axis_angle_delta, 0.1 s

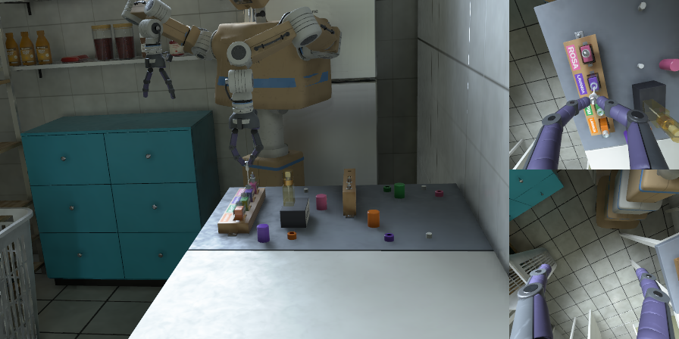R 308 -269 307, 0 0 -100, 0 100 0, 126, tips 0 -74 146, 0 74 147. L 466 262 154, -2 -2 -100, -31 95 -2, 8, tips 0 12 146, 0 -13 147. Base. Camera 1704 1317 581, -74 -61 -27, -62 78 -7

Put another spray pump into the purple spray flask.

right position: 0.0 0.0 0.0; rotation: 0.07 0.99 -0.09 0.1; thumb: 0.0 0.0 0.0; index: 0.0 0.0 0.0
left position: 0.1 0.0 -1.3; rotation: -0.97 0.25 0.01 0.5; gripper: 0.0; thumb: 0.0 -0.3 -0.1; index: 0.0 0.4 -0.1
base: 0.0 0.0 0.0
